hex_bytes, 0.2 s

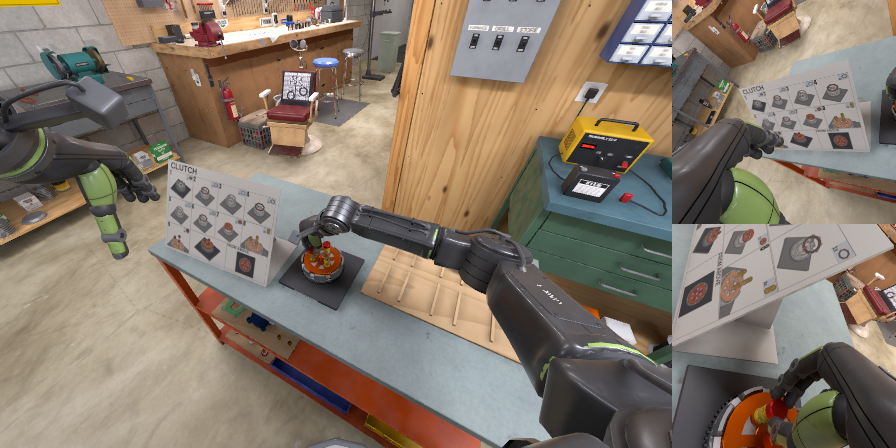R -67 541 486, -1 100 1, -59 -1 81, 14, tips 14 33 124, 23 63 125, 6 62 125, -10 41 60, -21 40 55. L -277 231 263, 1 100 0, 22 -1 -97, 96, tips 15 12 123, 21 -106 124, 4 -106 125, -13 -107 122, -28 -104 102. Base. Camera 657, 0 68 74, 100 0 0

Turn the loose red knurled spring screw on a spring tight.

812805805808808CAFFFF8008008008008008008008008008018067F07FF8077F3800800800800800800000800800800800800800800800800800800800800800800800800800
